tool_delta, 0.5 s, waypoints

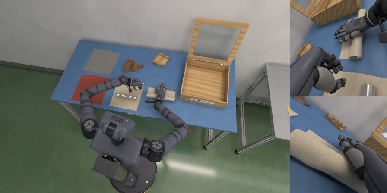R 84 1516 816, 10 90 41, 20 -43 88, 30, tips 56 104 74, 26 144 97, 4 153 102, -18 145 97, -40 125 83. L -114 1387 812, 0 100 0, -91 0 -41, 18, tips 15 -30 125, 21 -63 125, 4 -64 125, -13 -64 122, -27 -66 109. Base. Camera 2341, -3 88 47, 100 4 0

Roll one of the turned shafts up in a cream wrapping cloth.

R501483476497500500499t497500501r500500500l500500500 L500500500500500500499t500500500i501501500m500500500r501500500l500500500 B500500500
